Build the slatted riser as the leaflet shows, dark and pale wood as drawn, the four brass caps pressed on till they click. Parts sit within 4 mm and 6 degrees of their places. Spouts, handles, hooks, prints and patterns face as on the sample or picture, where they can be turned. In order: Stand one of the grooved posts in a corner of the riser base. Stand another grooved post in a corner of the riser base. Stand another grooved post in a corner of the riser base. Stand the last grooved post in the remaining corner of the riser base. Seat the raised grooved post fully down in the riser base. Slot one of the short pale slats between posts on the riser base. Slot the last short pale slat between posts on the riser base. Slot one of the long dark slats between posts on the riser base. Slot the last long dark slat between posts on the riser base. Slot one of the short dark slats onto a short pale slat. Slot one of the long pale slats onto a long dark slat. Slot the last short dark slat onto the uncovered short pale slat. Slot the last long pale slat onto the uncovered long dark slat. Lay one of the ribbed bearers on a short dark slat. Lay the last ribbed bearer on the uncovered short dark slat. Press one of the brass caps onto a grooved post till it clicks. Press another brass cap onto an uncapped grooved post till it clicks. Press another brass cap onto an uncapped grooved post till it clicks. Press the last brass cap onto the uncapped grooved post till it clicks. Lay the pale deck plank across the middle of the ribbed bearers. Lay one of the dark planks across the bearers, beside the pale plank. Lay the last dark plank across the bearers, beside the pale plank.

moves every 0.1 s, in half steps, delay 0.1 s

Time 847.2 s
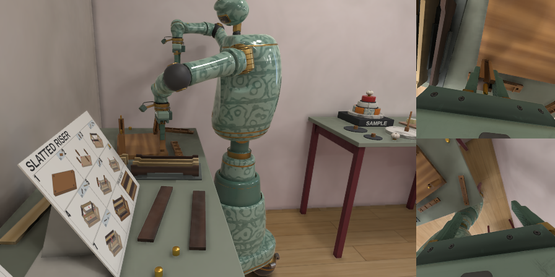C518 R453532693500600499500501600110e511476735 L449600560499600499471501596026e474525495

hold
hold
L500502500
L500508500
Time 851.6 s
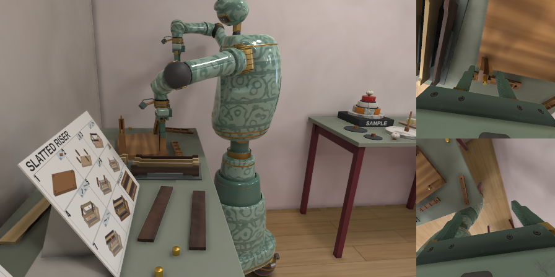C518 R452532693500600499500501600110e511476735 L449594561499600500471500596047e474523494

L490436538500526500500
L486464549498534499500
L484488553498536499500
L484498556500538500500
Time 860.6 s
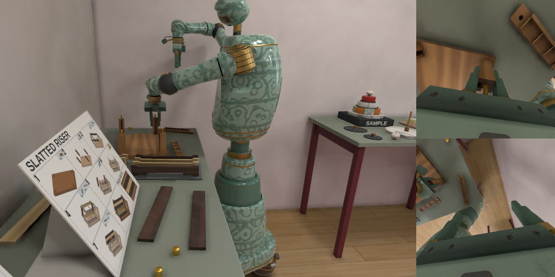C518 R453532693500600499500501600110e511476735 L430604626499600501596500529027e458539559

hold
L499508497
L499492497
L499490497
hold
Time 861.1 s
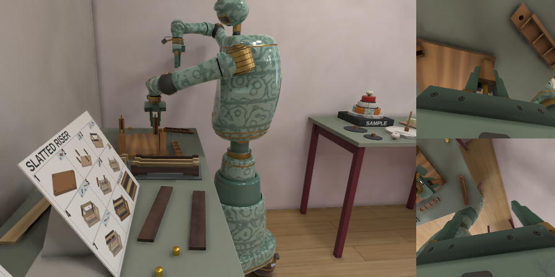C518 R452532693500600499500501600110e511476735 L430604626500600501596500529026e458539558

hold
hold
hold
L501498498498500499521
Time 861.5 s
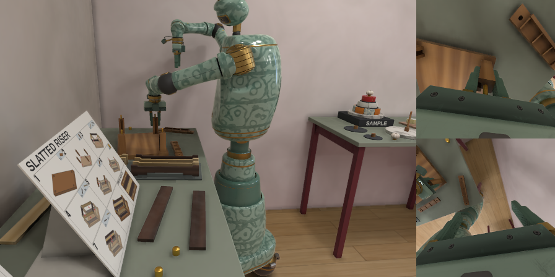C518 R452532693500600499500501600110e511476735 L430603625500600501596500529026e458538558

L501500498
hold
hold
hold
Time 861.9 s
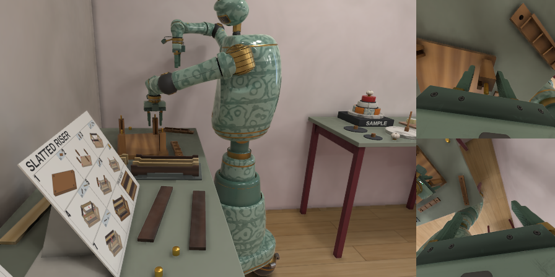C518 R453532693500600499500501600110e511476735 L430603625500600500596500529047e458538558

hold
hold
L501484498
L501464498
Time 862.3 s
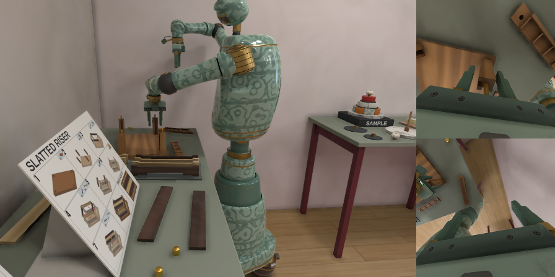C518 R452532693500600499500501600110e511476735 L430603625500600500596500529047e458538558

L499436497
L497416489500496500500
L489420459500484500500
L482442427500474500500
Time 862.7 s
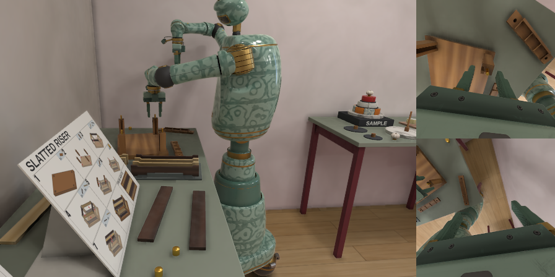C518 R452532693500600499500501600110e511476735 L429588623499600501595500532047e455531556

L474472405500466500500
L471492394499462497500
L471500389499462497500
L472500392500462500500
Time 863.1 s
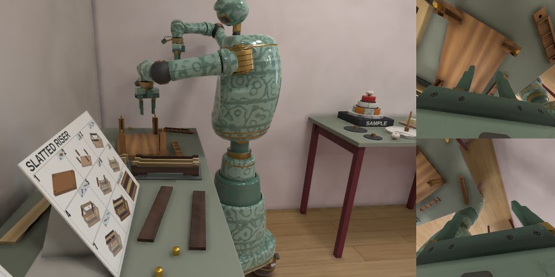C518 R452532693500600499500501600110e511476735 L423583603500600501584500555047e454525539

L473500395500462500500
L472500392498462499488
L472500392498462499500
L471500394498462499500
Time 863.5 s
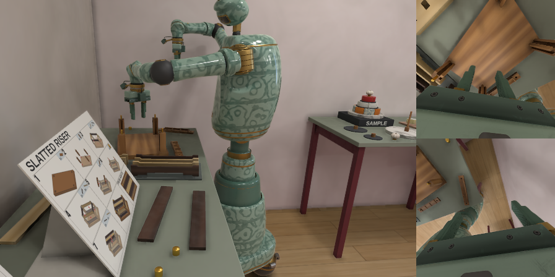C518 R452532693500600499500501600110e511476735 L417583580500600500565500576035e458524521

L471500394500462500500
L472500392500462500500
L472500392500462500500
L471500394498462499500
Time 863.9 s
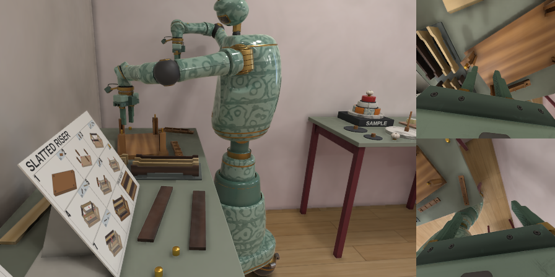C518 R452532693500600499500501600110e511476735 L411583557500600501541499591035e464523508

L471500394497462501500
L471500394499462502500
L473502395500462500500
L472508399500464500500
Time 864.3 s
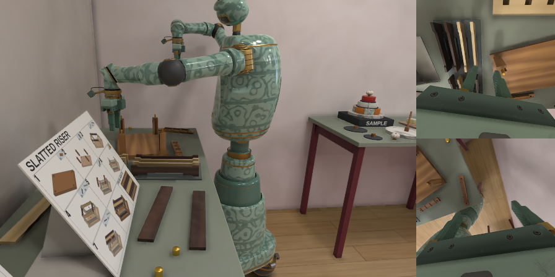C518 R452532693500600499500501600110e511476735 L404583534500600501513499599035e469522500

L478530418497472501500
L485554441497480501500
L492556470
L498544492499496502500
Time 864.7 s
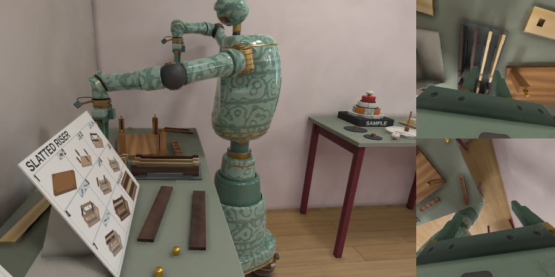C518 R452532693500600499500501600110e511476735 L400591518500600500494500600035e470525499

L502528501
L502512501
hold
hold
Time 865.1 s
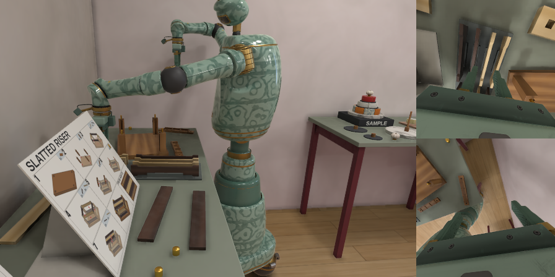C518 R452532693500600499500501600110e511476735 L400596517499600500493500600035e470528500

hold
L499514502
L499532502
L499552502
L499562502
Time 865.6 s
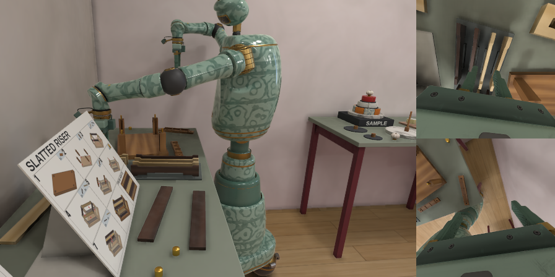C518 R452532693500600499500501600110e511476735 L399601518500600500493500600035e469529502

L499556502
L500542500
L501524498
L503512499
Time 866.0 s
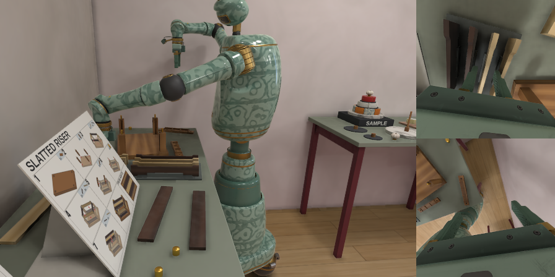C518 R452532693500600499500501600110e511476735 L399612518500600500493500600035e468535506

hold
hold
L500498500500500500464
hold
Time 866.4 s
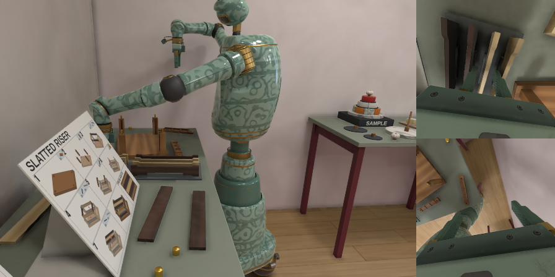C518 R452532693500600499500501600110e511476735 L399613518500600500493500600033e468536506

hold
hold
hold
hold
L500486500
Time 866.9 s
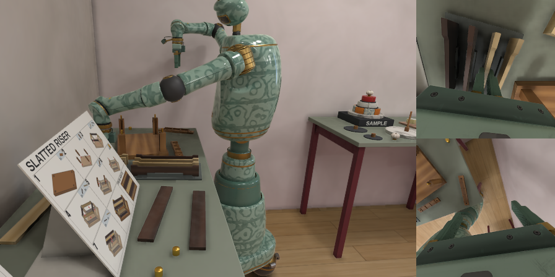C518 R452532693500600499500501600110e511476735 L399613518500600500493500600007e468536507

L500468500
L500438500
L503414499
L502400501
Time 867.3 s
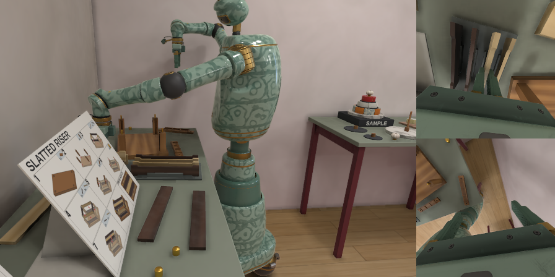C518 R452532693500600499500501600110e511476735 L399604518499600500493500600007e469533504

L500398507
L503408532503498499500e496452491
L506426561501496498500
L509458586501494498500
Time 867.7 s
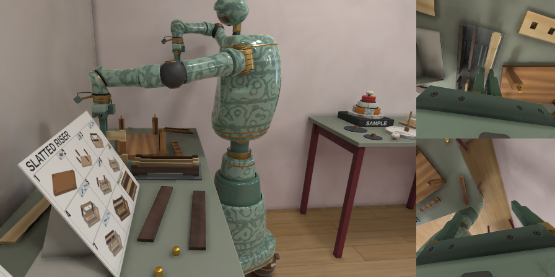C518 R452532693500600499500501600110e511476735 L400584522499600501492499600007e470523499

L510484600500494500500
L510494607500494500500
L510494607500494500500
L510494607503494499500
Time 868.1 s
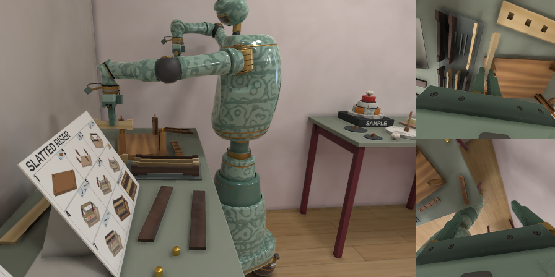C518 R452532693500600499500501600110e511476735 L402580544499600500488500599007e465520505

L509496604503492499500
L511496605500492500500
L509494604500494500500
L510494607502494501500
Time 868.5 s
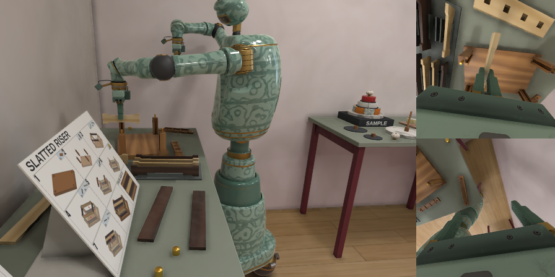C518 R452532693500600499500501600110e511476735 L404579566500600500482500598007e459519516

L510494607502492501500
L509496604500492500500
L510496607500494500500
L509494604502494501500
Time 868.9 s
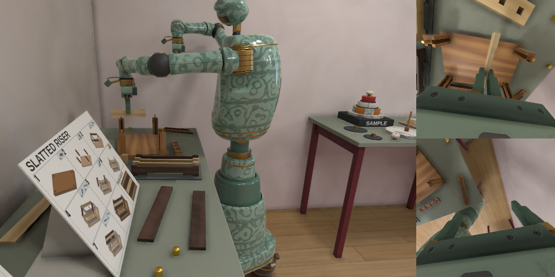C518 R452532693500600499500501600110e511476735 L406578589500600500477500597007e454518532

L509494604502494501500
L510496596500494500500
L508498587499494502500
L506500566501496503500
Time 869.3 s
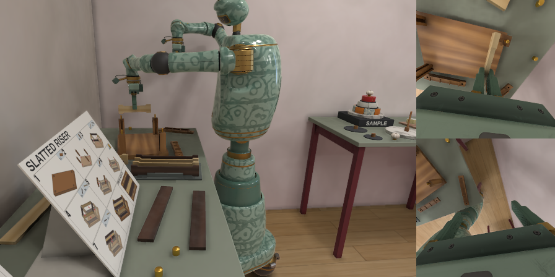C518 R452532693500600499500501600110e511476735 L408577611500600500472500596007e453517551

L506502542502498501500
L501504522
L500504507
hold
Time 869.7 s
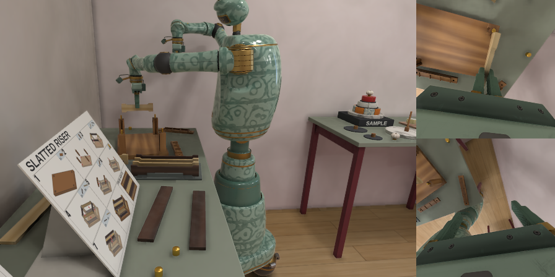C518 R452532693500600499500501600110e511476735 L409578619500600501471499596007e454518562

hold
hold
L504510498
L505524499
L505534499
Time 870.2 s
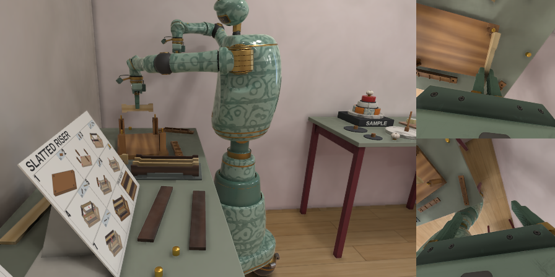C518 R452532693500600499500501600110e511476735 L409579619500600501471499596007e454519562

L503536499
L500530500
L500520500
L501512498
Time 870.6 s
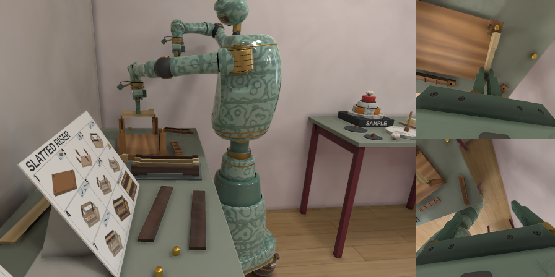C518 R452532693500600499500501600110e511476735 L409587619500600501471499596007e455523562

L501506498
hold
hold
hold
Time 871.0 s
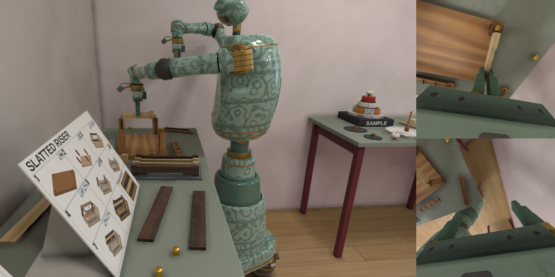C518 R452532693500600499500501600110e511476735 L409588619500600501471499596007e455524562

L502512501
L502528501
L500548500
L502562501
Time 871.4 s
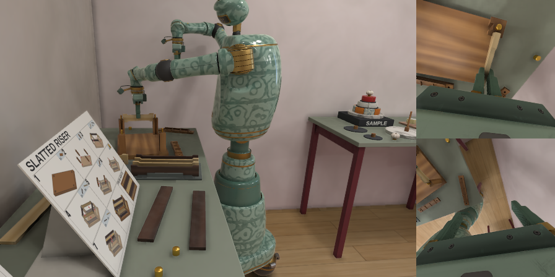C518 R452532693500600499500501600110e511476735 L409593619500600501471499596007e455526563

L503566499
L501560498
L500546500
L502532501
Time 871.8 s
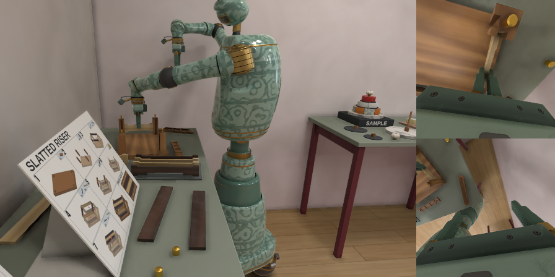C518 R452532693500600499500501600110e511476735 L409606619500600501471499596007e458533567

L502516501
L500508500500498500529
hold
L502500501500500500500
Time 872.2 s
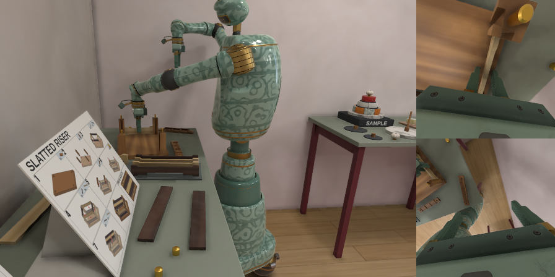C518 R453532693500600499500501600110e511476735 L409610619500600501470499595036e460536570

hold
L501498498
hold
hold
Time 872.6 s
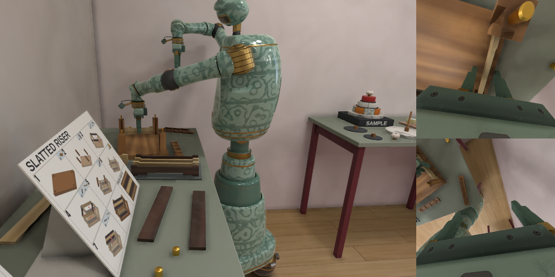C518 R452532693500600499500501600110e511476735 L409610619500600501470499595036e460536570

hold
L500482500
L500462496e486474480
L493440480500502500500e477460459
L485430457500504500500
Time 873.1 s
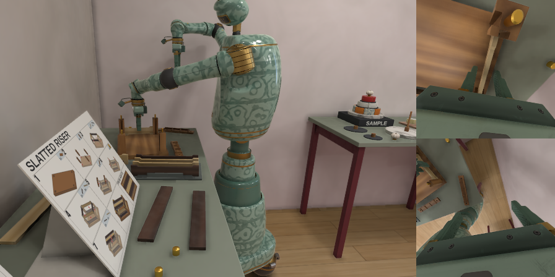C518 R452532693500600499500501600110e511476735 L409606619499600501470499595036e458533568

L475448426500506500500
L468476403501506498500
L465494392501508498500
L468498390500508500500
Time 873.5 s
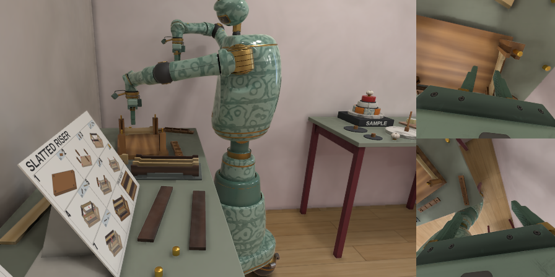C518 R452532693500600499500501600110e511476735 L404596605499600501474499597036e454527553

L473498390498508499500
L478498389498508499500
L484498387500508500500
L489500386500508500500
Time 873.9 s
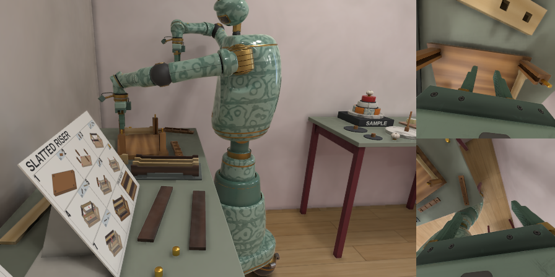C518 R452532693500600499500501600110e511476735 L398595581500600501480499598036e455528537

L495498387500508500500e516490428
L500498387500508500500e519490430
L505496386498508499500
L511498389498506499500
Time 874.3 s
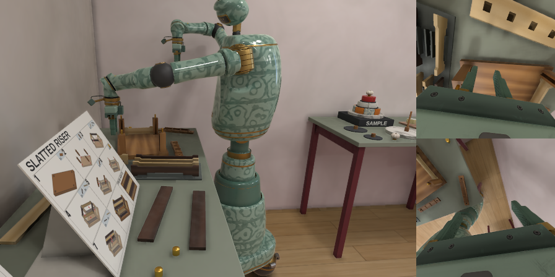C518 R452532693500600499500501600110e511476735 L396595557500600501486499599036e459526520

L512498394500506500500
L513500404500506500500
L510502425500506500500
L506504448
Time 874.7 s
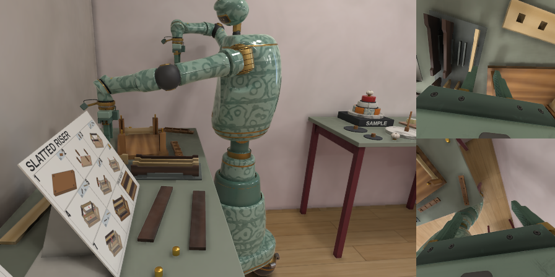C518 R452532693500600499500501600110e511476735 L398595534500600501491499600036e465526507

L504506472498502499500
hold
L501502498
hold
